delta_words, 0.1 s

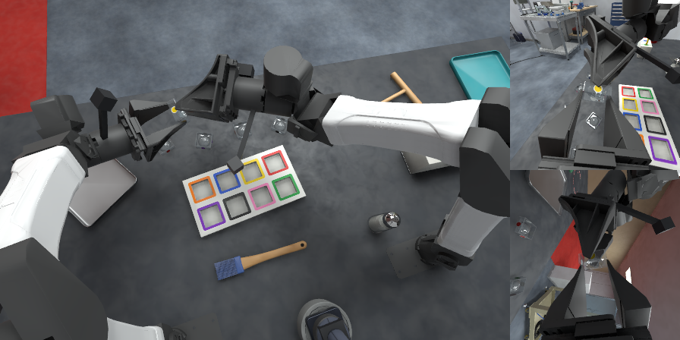R -109 454 266, -97 11 21, -17 -93 -31, 39. L -129 461 260, 81 30 51, 46 22 -86, 39. Camera 644, 4 95 31, 100 -4 0

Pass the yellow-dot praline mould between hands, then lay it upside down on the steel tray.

R open 31 L close 2
